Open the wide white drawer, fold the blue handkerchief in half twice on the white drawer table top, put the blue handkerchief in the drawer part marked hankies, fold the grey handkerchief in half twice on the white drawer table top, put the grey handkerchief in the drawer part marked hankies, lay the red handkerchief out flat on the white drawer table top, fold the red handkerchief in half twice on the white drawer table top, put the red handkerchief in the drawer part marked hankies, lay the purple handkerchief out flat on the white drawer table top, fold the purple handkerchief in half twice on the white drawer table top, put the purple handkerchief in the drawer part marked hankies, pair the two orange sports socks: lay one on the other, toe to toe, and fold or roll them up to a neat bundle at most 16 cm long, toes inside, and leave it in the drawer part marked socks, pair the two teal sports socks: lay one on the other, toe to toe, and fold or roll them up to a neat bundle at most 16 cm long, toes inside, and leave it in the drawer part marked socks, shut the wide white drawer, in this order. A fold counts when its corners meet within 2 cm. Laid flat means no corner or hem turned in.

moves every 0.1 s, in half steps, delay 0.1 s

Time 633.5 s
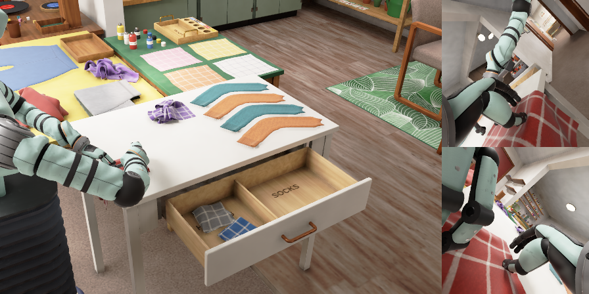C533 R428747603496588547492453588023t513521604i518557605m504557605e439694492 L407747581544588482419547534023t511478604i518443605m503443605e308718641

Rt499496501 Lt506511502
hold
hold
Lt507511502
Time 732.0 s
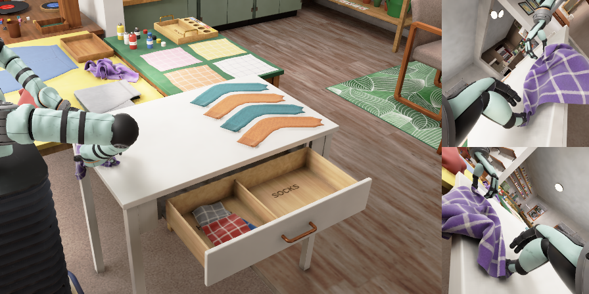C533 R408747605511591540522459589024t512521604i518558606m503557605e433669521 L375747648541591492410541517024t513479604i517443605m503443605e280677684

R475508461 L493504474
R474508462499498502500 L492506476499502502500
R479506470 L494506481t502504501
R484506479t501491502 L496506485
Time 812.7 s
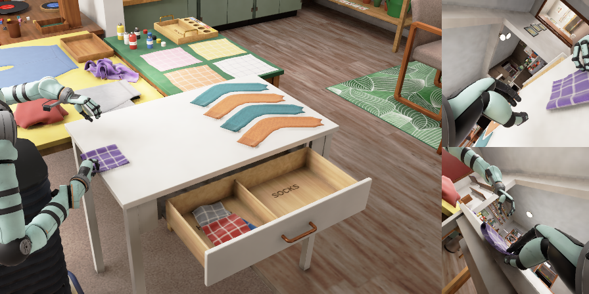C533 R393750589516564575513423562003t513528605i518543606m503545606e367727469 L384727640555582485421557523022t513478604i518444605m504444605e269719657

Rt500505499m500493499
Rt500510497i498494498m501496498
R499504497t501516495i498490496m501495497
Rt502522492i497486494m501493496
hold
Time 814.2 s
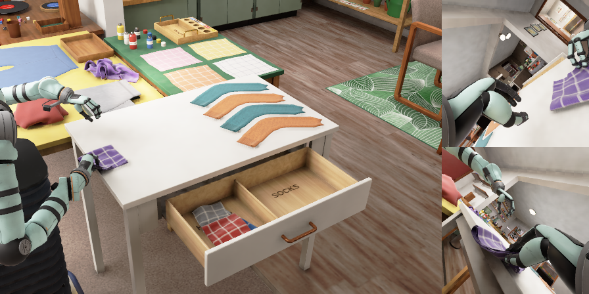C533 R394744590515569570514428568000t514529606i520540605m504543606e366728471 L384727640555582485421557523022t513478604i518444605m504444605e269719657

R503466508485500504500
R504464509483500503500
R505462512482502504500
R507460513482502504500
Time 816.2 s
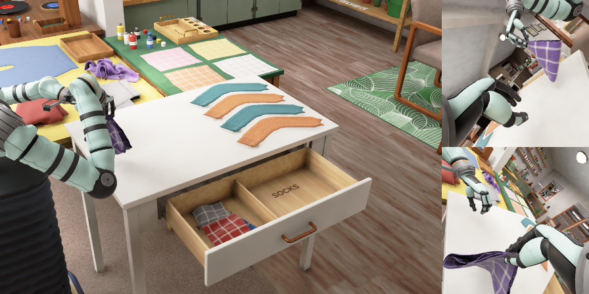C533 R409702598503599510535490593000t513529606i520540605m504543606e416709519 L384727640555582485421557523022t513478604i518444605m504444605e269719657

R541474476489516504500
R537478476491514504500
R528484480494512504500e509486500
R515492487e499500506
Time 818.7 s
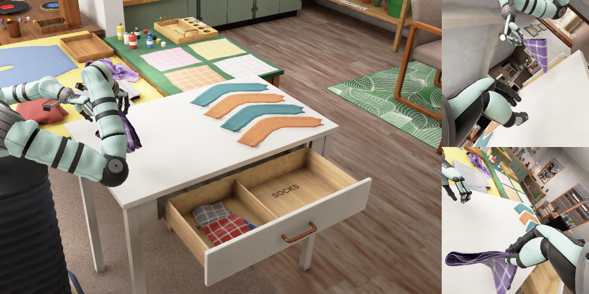C533 R421695592500600500548500588000t513529606i520540605m504543606e425697514 L384727640555582485421557523022t513478604i518444605m504444605e269719657

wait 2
B500496500
B500484500
B500468500
B500457499
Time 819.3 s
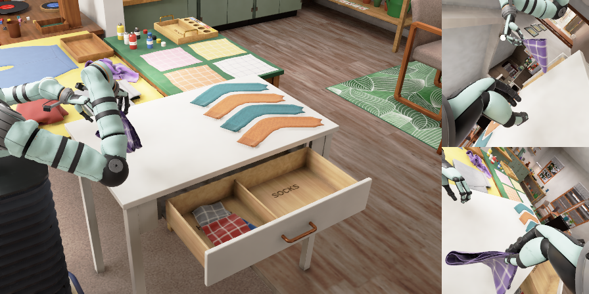C533 R421695591501600499548500588000t513529606i520540605m504543606e426697512 L385727639555582484421557523022t513478604i518444605m504444605e270719654

B500454499
B500459499
B500471500
hold
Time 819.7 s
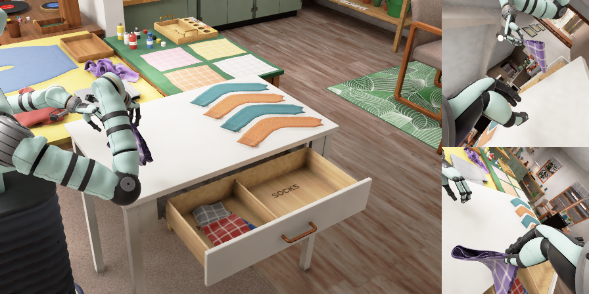C533 R434696572500600501549500587000t513529606i520540605m504543606e436697496 L398726620555582485421557524022t513478604i518444605m504444605e281719639

hold
hold
hold
L504498487
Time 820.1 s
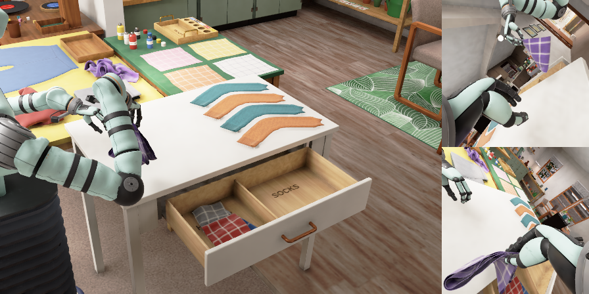C533 R433695573501600499548500588000t513529606i520540605m504543606e438696494 L397727620555582484421557523022t513478604i518444605m504444605e282718636

hold
hold
hold
hold
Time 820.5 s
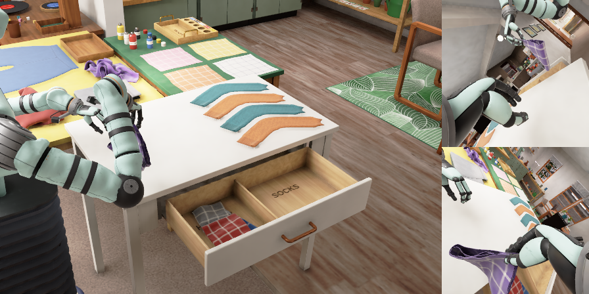C533 R435696571500600500549500587000t513529606i520540605m504543606e438697494 L398726619555582485421557524022t513478604i518444605m504444605e282719636

hold
R497500496
hold
hold
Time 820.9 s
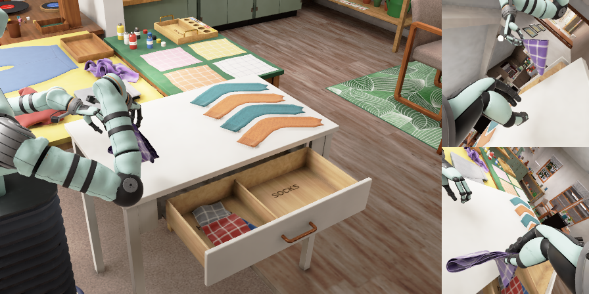C533 R434696572500600500548500587000t513529606i520540605m504543606e438697494 L398727619555582484421557524022t513478604i518444605m504444605e282719636

hold
hold
hold
hold
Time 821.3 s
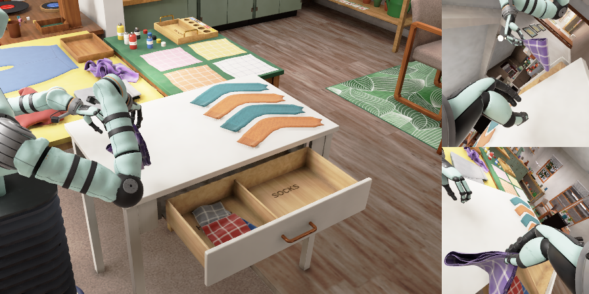C533 R434696571500600500548500587000t513529606i520540605m504543606e438697494 L398726619555582484421557524022t513478604i518444605m504444605e282719636

hold
hold
hold
hold
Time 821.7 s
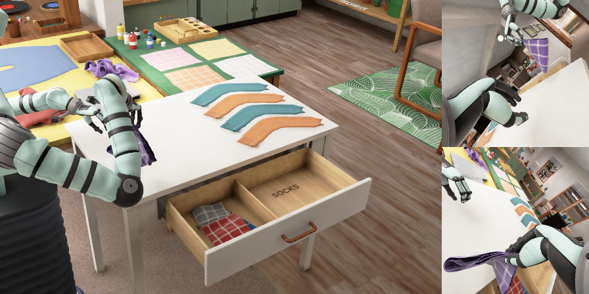C533 R434696571500600500548500587000t513529606i520540605m504543606e438697494 L398726619555582484421557524022t513478604i518444605m504444605e282719636

hold
hold
hold
hold
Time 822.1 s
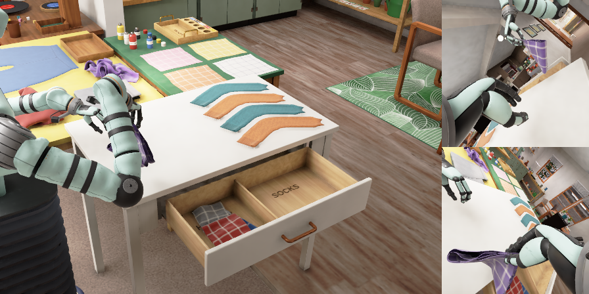C533 R434696571500600500548500587000t513529606i520540605m504543606e438697494 L398726619555582484421557524022t513478604i518444605m504444605e282719636

hold
hold
hold
hold
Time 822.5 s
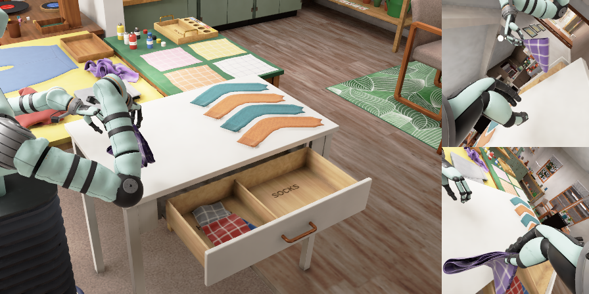C533 R434696571500600500548500587000t513529606i520540605m504543606e438697494 L398726619555582484421557524022t513478604i518444605m504444605e282719636

hold
hold
hold
hold
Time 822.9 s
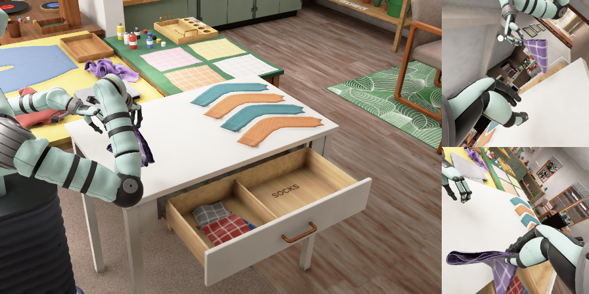C533 R434696571500600500548500587000t513529606i520540605m504543606e438697494 L398726619555582484421557524022t513478604i518444605m504444605e282719636

hold
hold
hold
hold
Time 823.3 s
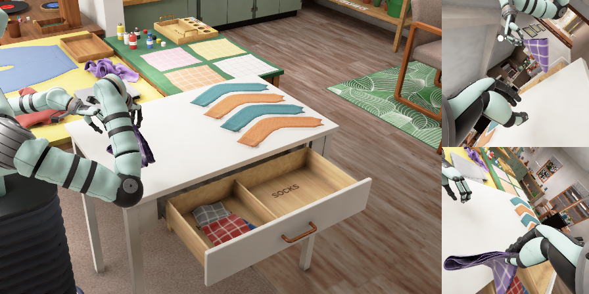C533 R434696571500600500548500587000t513529606i520540605m504543606e438697494 L398726619555582484421557524022t513478604i518444605m504444605e282719636

hold
hold
R510498489
R527498478
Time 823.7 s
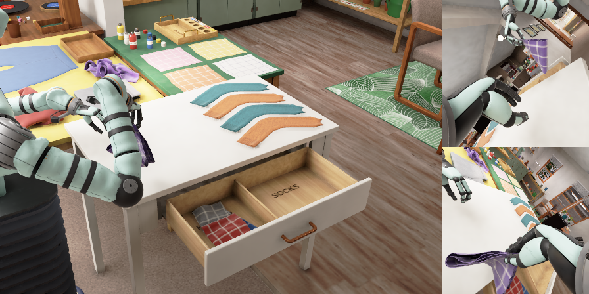C533 R435696571500600500548500587000t513529606i520540605m504543606e438697494 L398726619555582484421557524022t513478604i518444605m504444605e282719636

R540500469
R552500463503500499500e484530487
R557500466e481532493
R558502469e486524497
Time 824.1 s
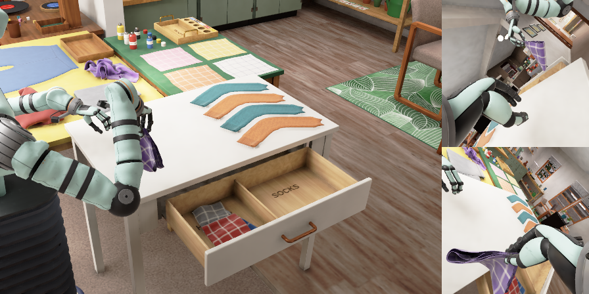C533 R445696565500600501548499588000t513529606i520540605m504543606e436700488 L398727619555582484421557524022t513478604i518444605m504444605e282719636

R556504472502502496500
R555504476
R555502480
R555504485501500498500
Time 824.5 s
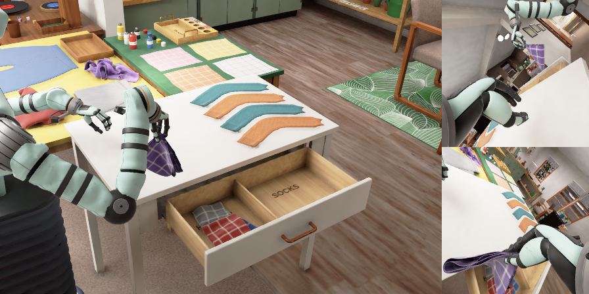C533 R460697559501600502549498587000t513529606i520540605m504543606e434703484 L398726619555582484421557524022t513478604i518444605m504444605e282719636

R555508487504500497500e492514530
R555510492504500496500e491516536
R556516495504500496500e493512537
R560520496506502496500e496508536
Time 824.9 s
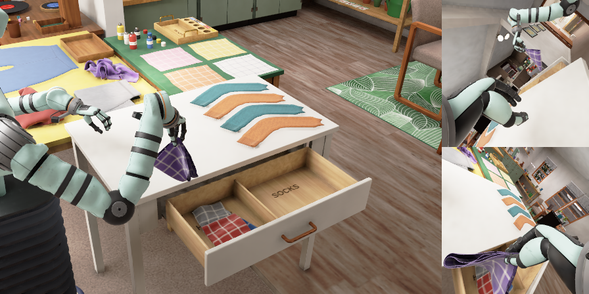C533 R471699558502600504548495588000t513529606i520540605m504543606e433705485 L398726619555582484421557524022t513478604i518444605m504444605e282719636

R561524499506502496500e497506537
R560528501504500496500e499502538
R556530504505500494500
R554532504505502494500
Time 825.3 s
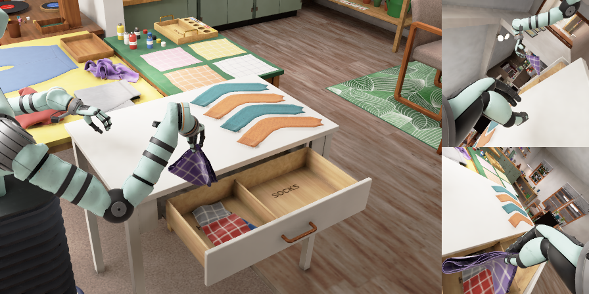C533 R486705558504600508548491587000t513529606i520540605m504543606e432707489 L398726619555582484421557524022t513478604i518444605m504444605e282719636

R547534505506502496500
R540534509506500496500
R534534512505500494500
R530536515505500494500
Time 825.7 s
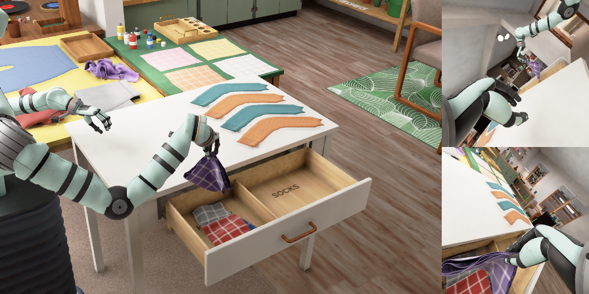C533 R497713560506599512548487587000t513529606i520540605m504543606e431707493 L398726619555582484421557524022t513478604i518444605m504444605e282719636

R528540516507500495500
R527542518507502495500
R522542518507502495500
R517542515507500495500
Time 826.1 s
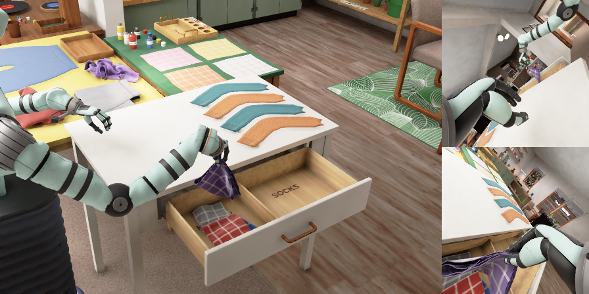C533 R504722564509598516548481586000t513529606i520540605m504543606e431707496 L398726619555582484421557524022t513478604i518444605m504444605e282719636

R508542511506500496500
R502540505506500496500
R499536502
R496534498
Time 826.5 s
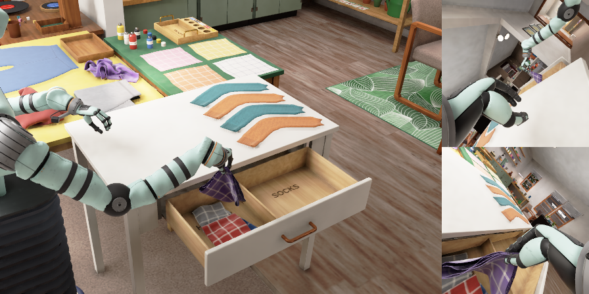C533 R507731566511597520547477585000t513529606i520540605m504543606e429709498 L398726619555582484421557524022t513478604i518444605m504444605e282719636

R495532497
R495530497
R495524497
R495516497
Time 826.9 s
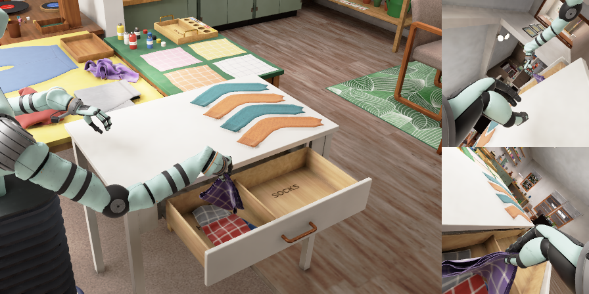C533 R507739566511597521547476585000t513529606i520540605m504543606e428711499 L398726619555582484421557524022t513478604i518444605m504444605e282719636

R495506497
hold
hold
hold
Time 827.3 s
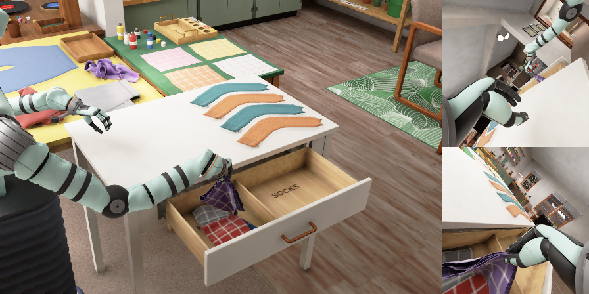C533 R507740566512597521547476585000t513529606i520540605m504543606e428711499 L398726619555582484421557524022t513478604i518444605m504444605e282719636

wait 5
R496506496
R496514491
R494518486503502499500
R491520482
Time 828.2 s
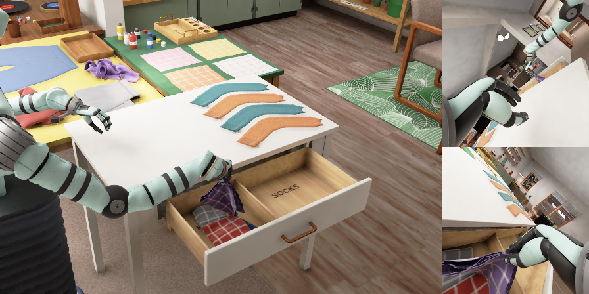C533 R507742566511597521547476585000t513529606i520540605m504543606e427711499 L398726619555582484421557524022t513478604i518444605m504444605e282719636

R490518479
R489516472
R488512470
R488512470
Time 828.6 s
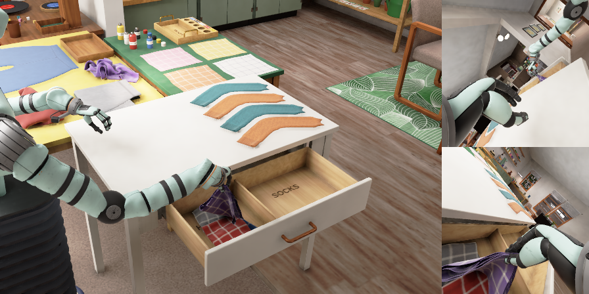C533 R506747561512597522548475584000t513529606i520540605m504543606e424715494 L398726619555582484421557524022t513478604i518444605m504444605e282719636

R490512470
R490516470
R488518474
R488520474
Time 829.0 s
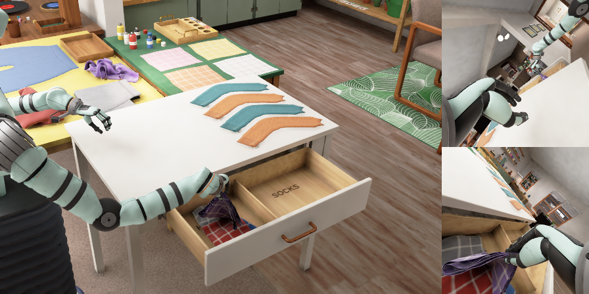C533 R505749556512597522547475584000t513529606i520540605m504543606e423717491 L398726619555582484421557524022t513478604i518444605m504444605e282719636

R490520475
R491522478
R491522478
R491522478
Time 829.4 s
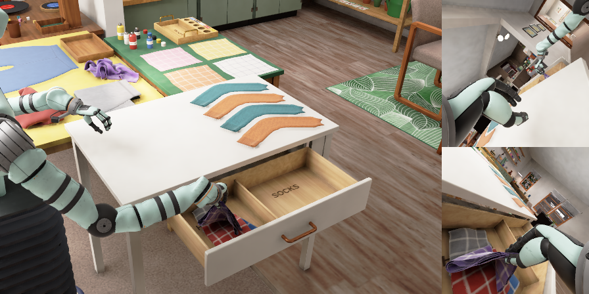C533 R504754551512597522547475584000t513529606i520540605m504543606e421719488 L398726619555582484421557524022t513478604i518444605m504444605e282719636

R490522479
R491524482
R491526482
R491526482
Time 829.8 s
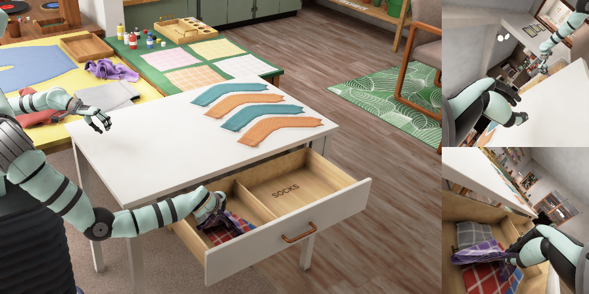C533 R503760546512597522548475584000t513529606i520540605m504543606e419720486 L398726619555582484421557524022t513478604i518444605m504444605e282719636

R491524482
R492524485
R492526485
R491526487
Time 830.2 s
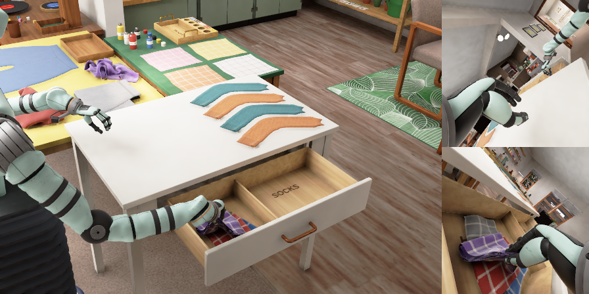C533 R502767543512597522547475584000t513529606i520540605m504543606e417722485 L398726619555582484421557524022t513478604i518444605m504444605e282719636

R492520489
R495512493
R496506496
hold
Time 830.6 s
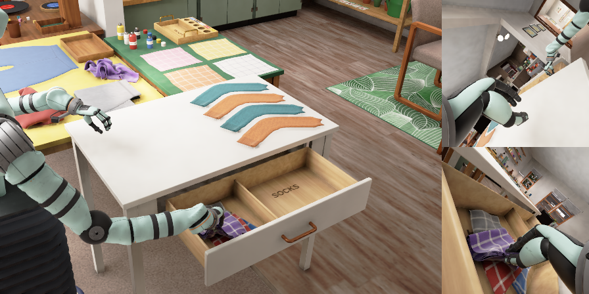C533 R501771541512597522547475584000t513529606i520540605m504543606e417722485 L398726619555582484421557524022t513478604i518444605m504444605e282719636

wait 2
R495498497
R494504495494500504500
R492512489487500507500
R493514487486502506500
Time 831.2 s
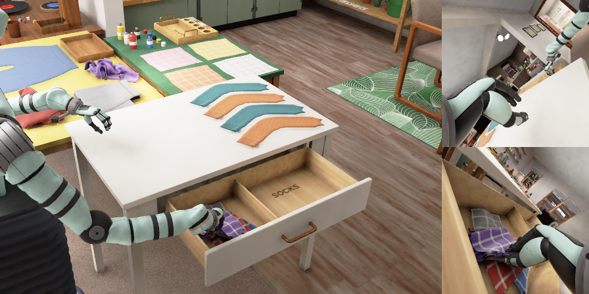C533 R501772541511597520548478585000t513529606i520540605m504543606e417722485 L398726619555582484421557524022t513478604i518444605m504444605e282719636

R493514487486502506500
R491512487487502507500
R493510487487500507500
R494506490
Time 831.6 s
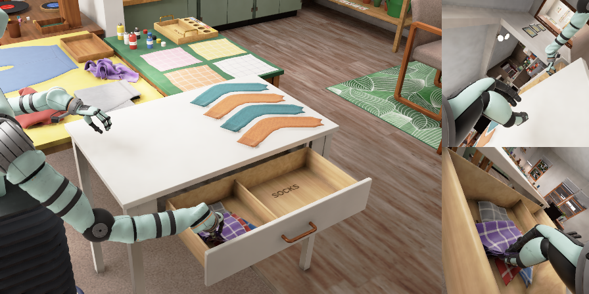C533 R500776537505600508550490586000t513529606i520540605m504543606e419720486 L398726619555582484421557524022t513478604i518444605m504444605e282719636

hold
hold
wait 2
R495496497499502502500t502520493i496491496m499494497
Rt501509496i498500499m499502498
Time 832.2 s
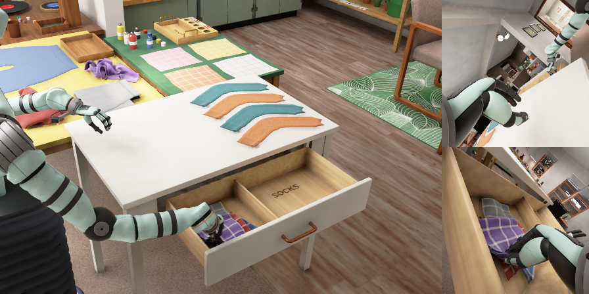C533 R500776537504600506549493587000t513529606i520540605m504543606e420720486 L398726619555582484421557524022t513478604i518444605m504444605e282719636

R494494495t501497499i499513501m499510499
R492494494497500501500t502492499i501513500m500513499
R493494492t501490499i500517499m500513500
R494492490497502501500t500493500i500511499m500507500
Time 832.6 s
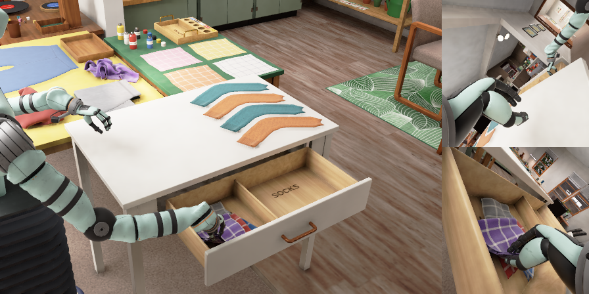C533 R500776536503600505550495586010t513527605i518548606m503551605e420720485 L398726619555582484421557524022t513478604i518444605m504444605e282719636

R492490489496502503500t500498500i500505500
R493486487496500503500
R493486487e515488519
R491484487497500501500e515490519
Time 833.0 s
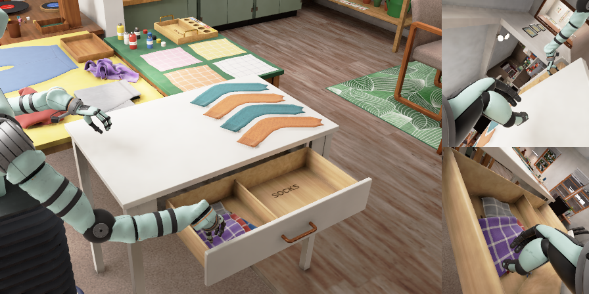C533 R499774534501600502551498586024t513521604i517558605m503558605e419720484 L398726619555582484421557524022t513478604i518444605m504444605e282719636

R491482487
R494480486497500501500
R495478488
R496472494502500501500
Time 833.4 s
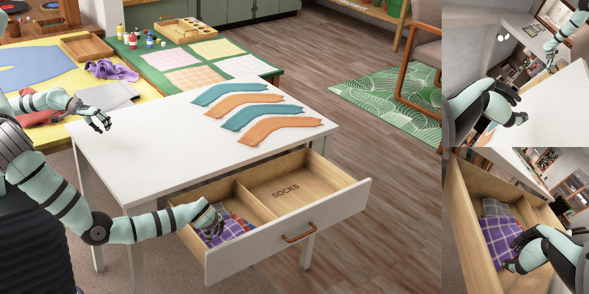C533 R498770531500600500551500586024t513521604i517558605m503558605e419720482 L398726619555582484421557524022t513478604i518444605m504444605e282719636

R496464498504500500500
R496456500504500497500
R496448500504500496500
R497448501506500496500
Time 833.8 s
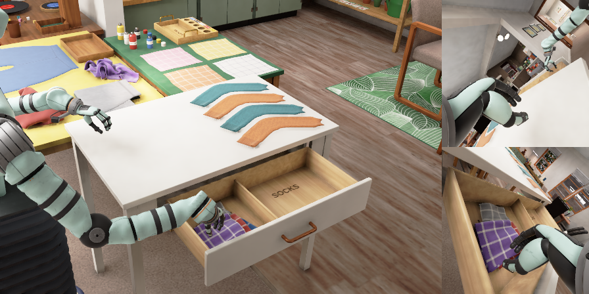C533 R499763531501600502550498586024t513521604i517558605m503558605e418720479 L398726619555582484421557524022t513478604i518444605m504444605e282719636

R498468499
R496488498
hold
hold
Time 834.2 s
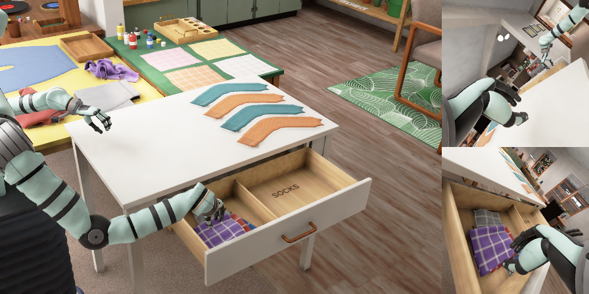C533 R499756531503600504550495586024t513521604i517558605m503558605e419719477 L398726619555582484421557524022t513478604i518444605m504444605e282719636

R496486500t500497500i500503500m500503500 L504494497502500501500t500503500i500496500m500496500
R495468502500498500500t500491500i500509500m500509500 L510488498503502504500t500508500i500491500m500491500
R494454504t500486500i500513500m500513500 L514482498502502505500t500514500i500486500m500486500e552502517
R491444504500496500500 L519478498501502507500i500488500e559506512
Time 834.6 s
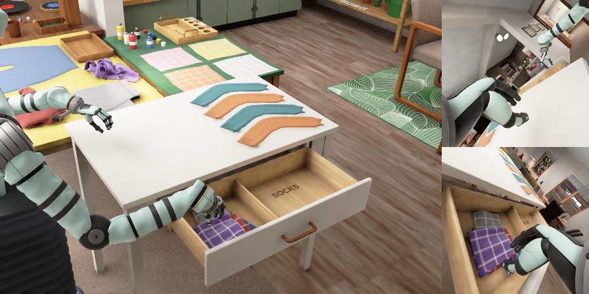C533 R498752531503600504550495587030t513518604i518561605m503561605e419719477 L399725619554583485421556525029t513481604i518440605m504440605e285718637

R487442507i500506500 L521476499503502508500m500493500e563500518
R487444509502496501500 L521478499503502508500
R487448509502496501500 L521482499503502508500
R486454511500496500500 L521484497504504506500
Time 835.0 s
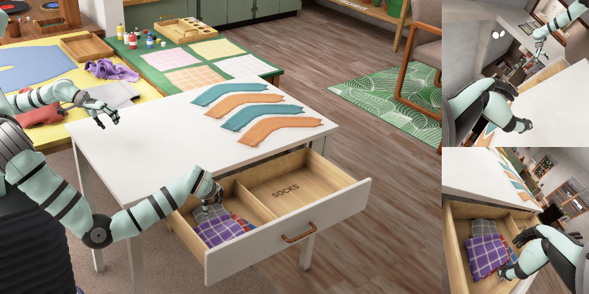C533 R497740533503600504548495588051t513507604i518571605m503571605e422716475 L404720619548586485418551527051t513492604i518428605m503429605e293718640

R483464512500494500500 L521488497504504506500
R481470511502494501500e517488529 L521490499503502508500
R480476513502494501500 L521492499504502506500
R478480513500492500500 L521494497504502506500
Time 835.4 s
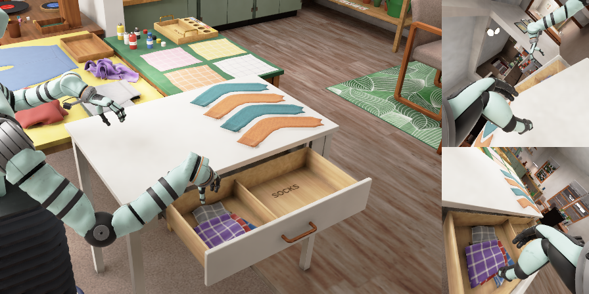C533 R494732536502600505544495590052t513507604i518571605m503571605e424714475 L409718619543589486416545530052t513493604i518428605m503429605e302715644

R474480516500492500500 L523496498504502506500
R470482516500492500500 L523496498504502506500
R467482517502490501500 L523496498502502505500
R464482518502492501500 L523494498502502505500
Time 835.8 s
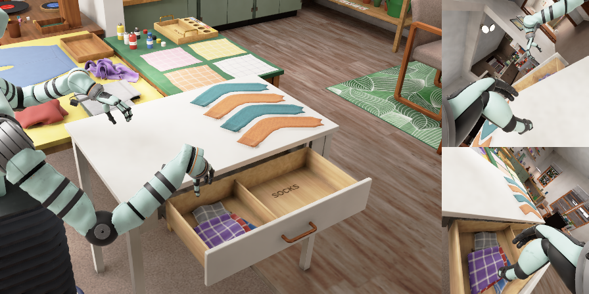C533 R489727540503600505539495592052t513507604i518571605m503571605e424714475 L415717619538592488414540532052t513493604i518428605m503429605e310712647

R462484519500492500500 L521496497504502506500
R457484519500492500500 L521496499504502506500
R454484522502492501500 L523496498501502507500
R451486522502490501500e505502527 L523498498501502507500
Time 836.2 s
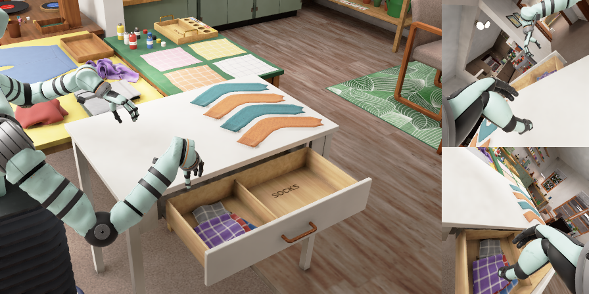C533 R481724544502600505533495594052t513507604i518571605m503571605e423714475 L420716619533594489413535535052t513493604i518428605m503429605e317709648

R448486523502490501500e504504529 L522498500504502506500
R445486526502492501500 L523496498504502506500
R442488527500492500500 L523496498504502506500
R440488526499492502500 L523496498502502505500
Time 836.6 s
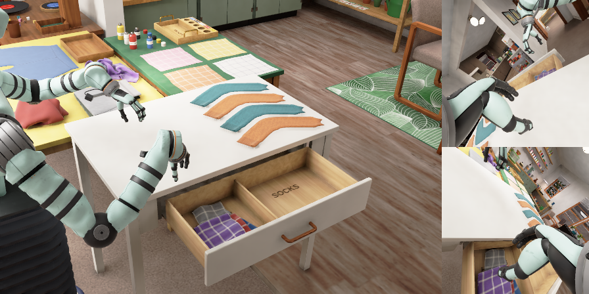C533 R470720550502600506526494596052t513507604i518571605m503571605e422716475 L426715619528596490412530537052t513493604i518428605m503429605e325705649

R436488526501492503500 L523498498502502505500
R432490529502490501500e500506531 L523498498504502506500
R431490530502490501500e500508536 L523498498504502506500
R428490533500492500500e503506535 L523496498502502505500
